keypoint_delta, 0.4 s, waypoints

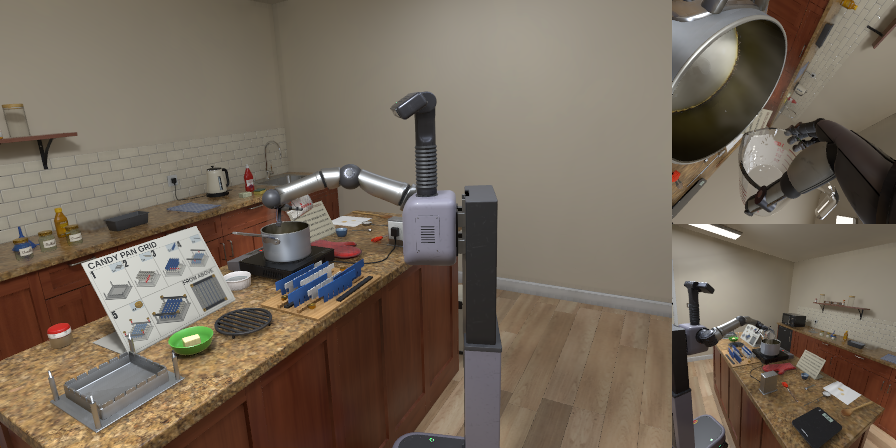R -205 396 1805, 68 36 63, -68 2 73, 81, tips 13 -11 103, 18 92 103, 4 87 106, -10 83 103. Base. Camera 657, -2 26 97, 100 8 0

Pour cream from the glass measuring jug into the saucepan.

R500500500495499505506498494t498530504i499476505m500490501r500494500 B500500501
